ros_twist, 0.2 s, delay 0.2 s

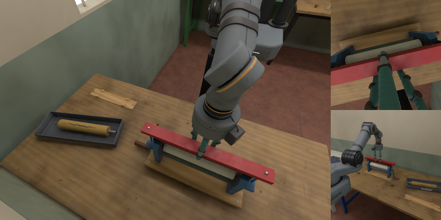R 657 17 218, 1 0 -100, 51 -86 1, 57. Base. Camera 892 7 690, -54 -27 -80, -41 91 -2

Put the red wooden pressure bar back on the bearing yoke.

twist: {linear: {x: 0.004, y: 0.000, z: -0.004}, angular: {x: 0.00, y: 0.00, z: 0.00}}
gripper: {position: 0.048}
cmd_vel: {linear: {x: 0.000, y: 0.000}, angular: {z: 0.00}}
